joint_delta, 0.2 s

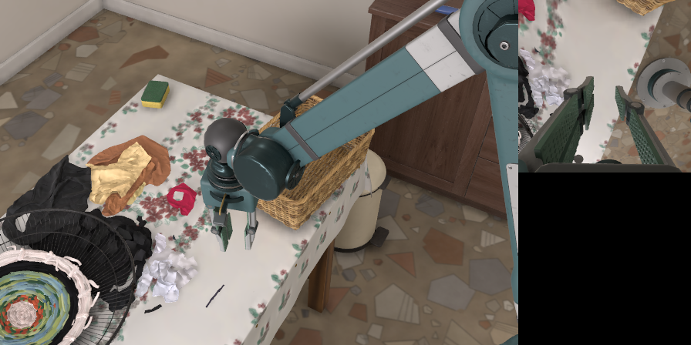R joints 5 21 142 -1 90 69, 681 -66 159, 0 -2 -100, -96 -27 1, 40. Torso joints 152. Camera 200 601 1251, 36 -58 -73, -86 -51 -3

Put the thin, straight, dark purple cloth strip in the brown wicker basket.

R475539535511502600500
